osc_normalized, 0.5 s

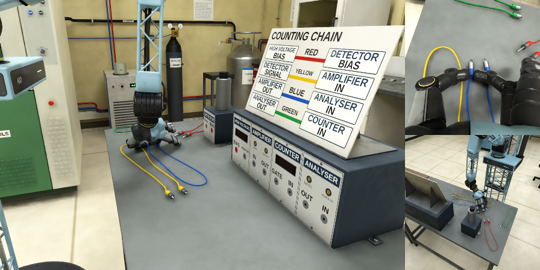R 507 134 15, 1 69 -73, 98 13 14, 6, tips 0 -18 159, 30 111 168, 0 11 160, -30 112 167. Camera 442 -917 418, 24 91 -33, 97 -26 0

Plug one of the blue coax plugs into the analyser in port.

[-0.004, 0.001, 0.206, 0.000, 0.000, 0.000, 1.00, 0.000, 0.011, -0.006, 0.000, -0.021, 0.011, 0.000, 0.000, 0.000, 0.000, -0.061, 0.035]
